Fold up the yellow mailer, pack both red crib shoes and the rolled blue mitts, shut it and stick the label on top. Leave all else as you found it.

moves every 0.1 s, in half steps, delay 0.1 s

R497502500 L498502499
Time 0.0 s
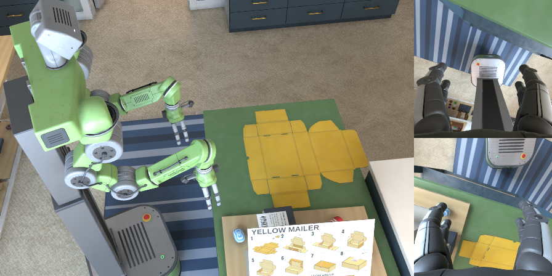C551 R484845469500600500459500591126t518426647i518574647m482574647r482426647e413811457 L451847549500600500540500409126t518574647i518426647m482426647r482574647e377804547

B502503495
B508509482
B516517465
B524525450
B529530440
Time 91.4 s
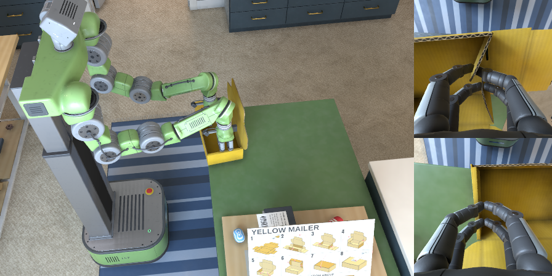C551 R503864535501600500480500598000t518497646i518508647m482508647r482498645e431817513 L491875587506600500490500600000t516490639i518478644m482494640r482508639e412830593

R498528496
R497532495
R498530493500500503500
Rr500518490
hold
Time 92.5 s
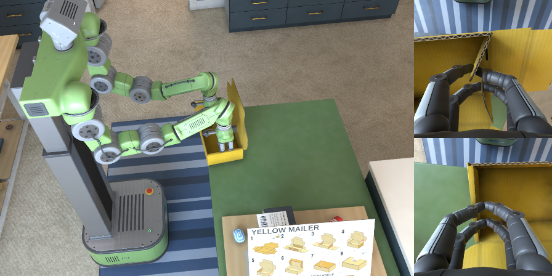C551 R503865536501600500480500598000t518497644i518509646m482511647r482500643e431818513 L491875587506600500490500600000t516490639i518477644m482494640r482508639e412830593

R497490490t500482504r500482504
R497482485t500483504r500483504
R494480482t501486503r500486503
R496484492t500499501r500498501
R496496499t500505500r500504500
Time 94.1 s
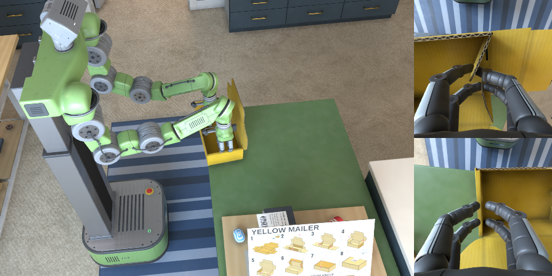C551 R503860533500600500480500598005t519489646i518511647m482511647r482488647e431815512 L491875587506600500490500600000t516490639i518477644m482494640r482508639e412830593

R500504503t500505500i500494500m500495500r500505500
R500510503t500504500m500495500r500505500
R500516503t500504498i500493497m500494497r500506497
R500518500t500505498i500491496m500493497r500507497
R500516500i500492496
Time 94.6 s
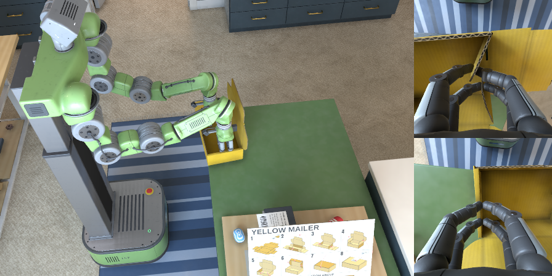C551 R503862534500600500480500598000t519494647i518506647m482506647r482493647e431816512 L491875587506600500490500600000t516490639i518477644m482494640r482508639e412830593

R499520502i500493497
R499524502t500509496i500485493m500486494r500513494
R499530502t499514493i500477487m500478488r500521489
R499536502t499515493i500474486m500476487r500523488
R498540503r500522488
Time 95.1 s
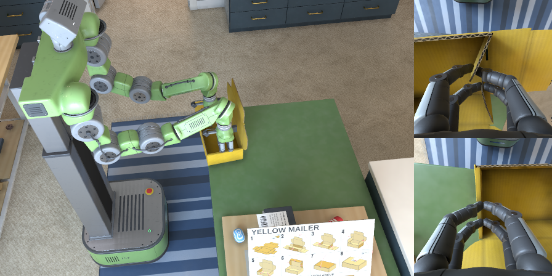C551 R503863533501600500480500598000t519496645i518506647m482506646r482496646e431817512 L490875587506600500490500599000t516490639i518477644m482494640r482508639e412830593

R498544503
hold
hold
R496524505
R497506508
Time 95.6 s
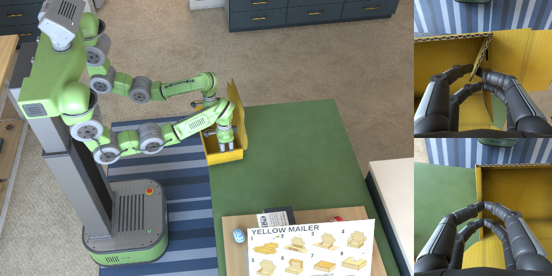C551 R503863533501600500480501598000t519497644i518507647m482506647r482496645e431817512 L490875587506600500490500599000t516490639i518477644m482494640r482508639e412830593

R495492519
R491484534
R488490547t500515492
R487506556
R488522557
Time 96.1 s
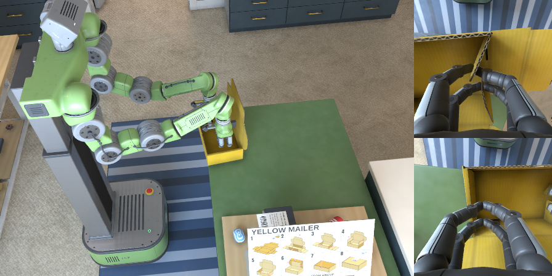C551 R502861540500600500480500598000t518496646i518506647m482506647r482496646e431815515 L490875587506600500490500600000t516490639i518477644m482493640r482508639e412830593

R490536551500500500500
R493548535
R495556519t500509496i500484492m500485493r500513494
R498558509t500501499i500494497m500495498r500503499
R499556502i500495497m500496498r500502498
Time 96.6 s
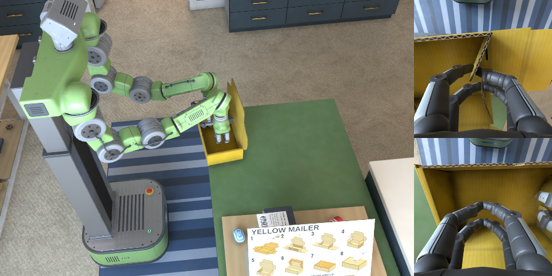C551 R500871551500600500480500598000t519495646i518506647m482506647r482495646e430818519 L490875587506600500490500600000t516490639i518477644m482493640r482508639e412830593

R500546500
R500534500
R499524502t500502499m500496498
R499520502
R498518499i500496498
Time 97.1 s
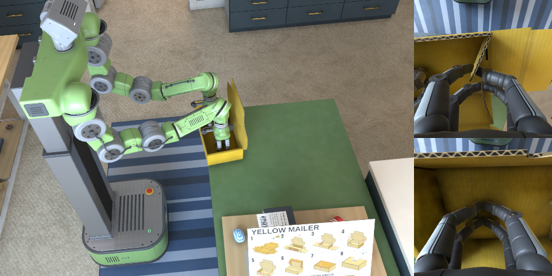C551 R500881551500600500480500598000t519494646i518506646m482506646r482493646e430822519 L490875587506600500490500600000t516490639i518477644m482493640r482508639e411830593

R498518499t500508496i500488494m500489494r500512494
Rt500514493i500479489m500481489r500520489 L496516505
Rt500515492i500477488m500478488r500522488
Rt500515493r500522489 Lt501488490i500519494m500510495r500490495
L496510505t500496497i500507499m500504499r500496499
Ri500477488 L496502505t500501500i500500501m500499500r500501500
L498488503t500501500i500499500
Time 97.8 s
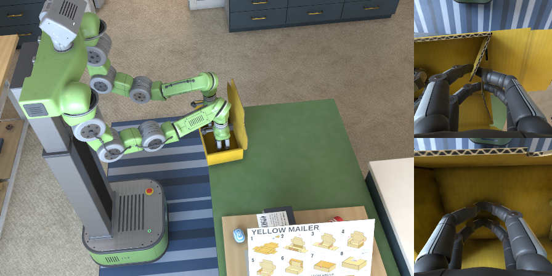C551 R500881552500600500480500598000t519495645i518505645m482505645r482495645e430822519 L490875587506600500490500600000t516490639i518477644m482493640r482508639e412830593

Rt499516493m500478489r500522489 L499472502t501502500i500499500m500499500r500502500
L500452500t501502500i500499500m500498500r500502500
Rm500478488 L498444503498500499500t501509502i500494500m500493502r500507502
Ri500476488r500522488 L494450526487498497500t501528505i500487501m500483504r500517504
L492462555474496497500t501530506i500482502m500476506r500524506e494482536
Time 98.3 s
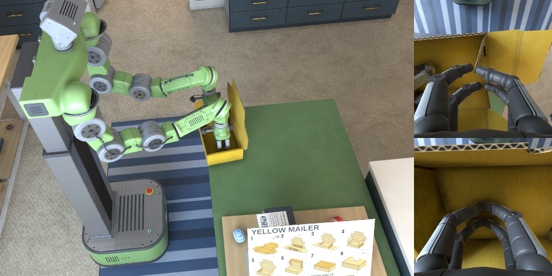C551 R500881551500600500480500598000t519495646i518505646m482505646r482495646e430822519 L490864588506600499490501600010t517498641i518472645m482488641r482514641e412824594

L488480580460494496500t501532504i500480501m500474504r500526504e489490553
Rt500515492e498508499 L484498594450494496500t501523502i500483500m500478502r500522502e487492564
L480508599448492495500t501515501i500490500m500488501r500513501e486494566
L475516595449490493500i500497500m500495500r500505500e487498564
L464528587449488490500t500503500i500502500m500501500r500499500e478506557
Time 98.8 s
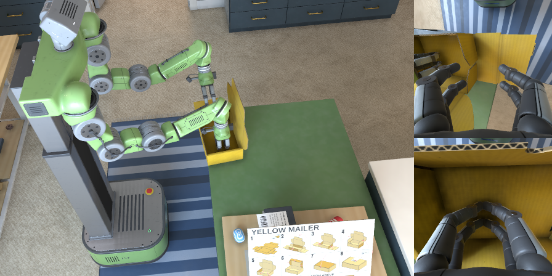C551 R500881552500600500480500598000t519495646i518505646m482505646r482495646e430823519 L486860608511593464486538592072t518537646i518449646m482458646r482544646e409823607

L453542575450486489500i500504500m500502500r500497500e469516549
L445556563454484487500t500501500i500504500r500496500e461524536
Re498504499 L437564554457484486500i500504500e459530529
L434568547459484488500i500505500
L438570546460486489500i500505500
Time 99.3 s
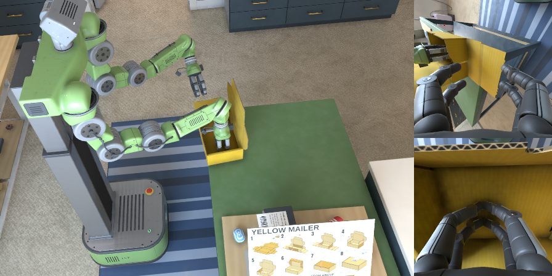C551 R500881552500600500480500598000t519495646i518505646m482505646r482495646e430823519 L471873628529562427482579559071t518540646i518453646m482459647r482541646e398831621

L445576541463488491500i500505500
L457584532469490494500
L480594515482494496500
L501592498494498498500
L507560495
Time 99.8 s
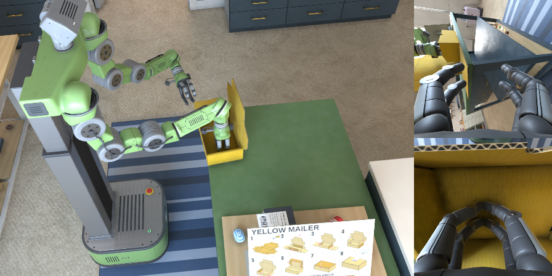C551 R500881552500600500480500598000t519495646i518505646m482505646r482495646e430823519 L461891636540537416484593534066t518540647i518459646m482459647r482541646e398836631

hold
L501506498
hold
L502504494
L509504476502498501500
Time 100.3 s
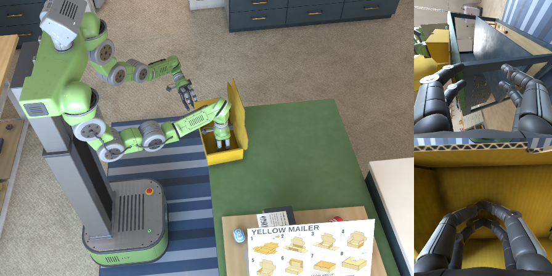C551 R500881552500600500480500598000t519495646i518505646m482505646r482495646e430823519 L461899636540537416485593534066t518540647i518459646m482459647r482541646e400838633

L515506458
L517502450502500501500
L518494455
L512472472506504499500
L507448491510506497500
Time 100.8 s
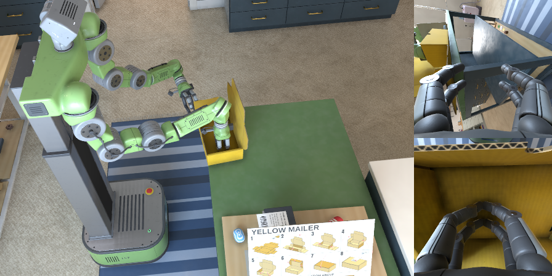C551 R500881552500600500480500598000t519495646i518505646m482505646r482495646e430823519 L465898626540539417483592535066t518540647i518459646m482460647r482541646e397840625

L504438498511508496500
L505438497511510496500
L511438493515514497500
L514440486522518497500
L518442481525522497500
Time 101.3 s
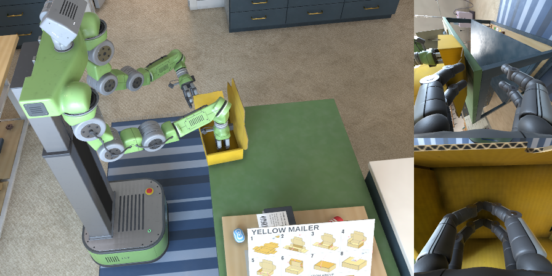C551 R500881552500600500480500598000t519495646i518505646m482505646r482495646e430823519 L467880624533550420490586550066t518540647i518459646m482461647r482541646e395835618

L520444478525522497500m500498500
L524448473523520500500
L526454467519518502500
L531460461518512504500
L535464456515508504500m500497499
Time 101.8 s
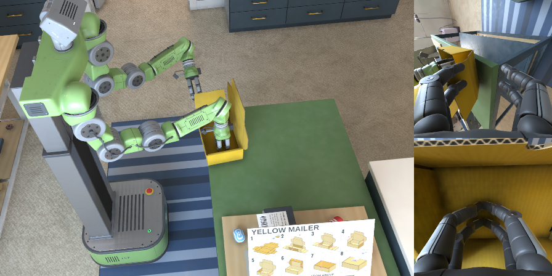C551 R500881552500600500480500598000t519495646i518505646m482505646r482495646e430823519 L472867618520565427501574567066t518541647i518459646m482461647r482541646e399829616

L537468453513506506500
L540472453516504505500m500498500
L539478451521502506500
L538484449522502507500
L535496443519498508500
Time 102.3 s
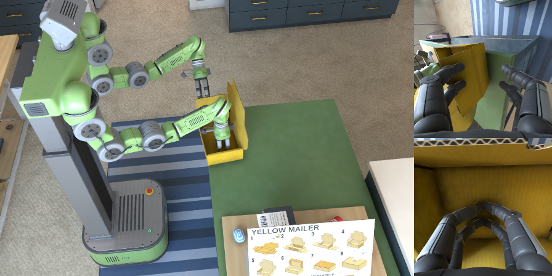C551 R500881552500600500480500598000t519495646i518505646m482505646r482495646e430823519 L481859606513577438501563578066t518541647i518459646m482459646r482541646e406824612

L530506442519494508500
L522518443518490509500
L515530446520486511500
L508540455521484512500m500497501
L500544464521482512500
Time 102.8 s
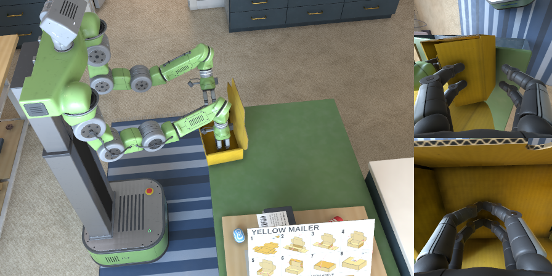C551 R500881552500600500480500598000t519495646i518505646m482505646r482495646e430823519 L488861592509588454491547588066t518541647i518459646m482461646r482541646e410824604

L499530479513488506500m500497501
L499514492
hold
hold
L501512496512500504500t500495500i500505500m500504499r500495500
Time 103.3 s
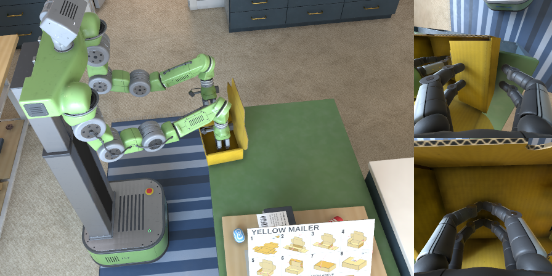C551 R500881552500600500480500598000t519495646i518505646m482505646r482495646e430823519 L489867588508593464481537591065t518541647i518459646m482458647r482541646e409827601

L503518490522500505500
L503520487526500506500t500495500m500505499r500495500
L503520490526500506500t500495500i500500501m500505500r500495500
L501520496525500504500t500495500m500505500r500495500
L499518502525500504500t500495500i500499500m500500501r500495500
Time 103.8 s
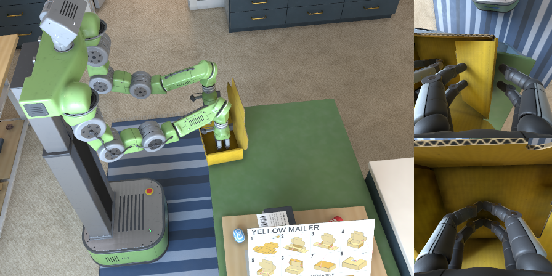C551 R500881552500600500480500598000t519495646i518505646m482505646r482495646e430823519 L489871586503598483480518596055t518534647i518462647m482463646r482534646e412827596

L498518506526500506500t500495500r500495500
L498518506523500506500t500495500r500495500
L498514506515500504500t500495500r500496500
L498508506t500495500r500496500
L498506506t500495500r500496500
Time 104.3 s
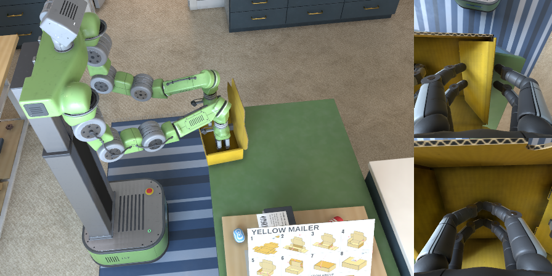C551 R500881552500600500480500598000t519495646i518505646m482505646r482495646e430823519 L489874588500600500480500598048t518526647i518462646m482462647r482528646e413827593

L499506507t500495500r500496500
L499506507t500495500r500496500
L498506506t500495500m500500499r500496500
L498504506t500495500i500500501r500496500
L499504507t500495500r500496500
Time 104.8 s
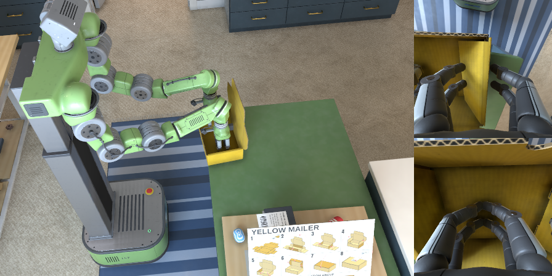C551 R500881552500600500480500598000t519495646i518505646m482505646r482495646e430823519 L488874589500600500479500598042t518518647i518460646m482460647r482522646e413827594

L499504507t500495500m500501500r500496500
L498504506t500495500i500500499m500501500r500496500
L499504504t500495500i500500499m500501500r500496500
Lt500495500m500501500r500496500
Lt500495500i500501500m500501500r500496500
